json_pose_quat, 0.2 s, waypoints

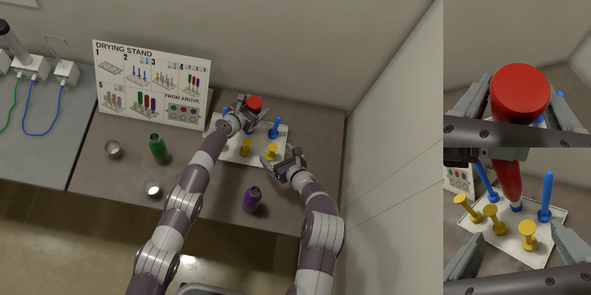R 654 -106 958, 66 49 -57, 60 -80 0, 94. L 803 -10 997, 77 -44 -47, -50 -87 0, 72. Base. Camera 154 9 2193, 37 5 -93, 19 -98 2
{"right": {"position": [0.654, -0.106, 0.958], "rotation": [0.145, -0.842, -0.278, -0.439], "gripper": 0.094}, "left": {"position": [0.803, -0.010, 0.997], "rotation": [0.130, 0.829, -0.221, 0.497], "gripper": 0.072}, "base": [0.000, 0.000, 0.000]}

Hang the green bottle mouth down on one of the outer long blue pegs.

{"right": {"position": [0.654, -0.106, 0.959]}, "left": {"position": [0.803, -0.010, 0.998], "rotation": [0.129, 0.828, -0.222, 0.499]}}
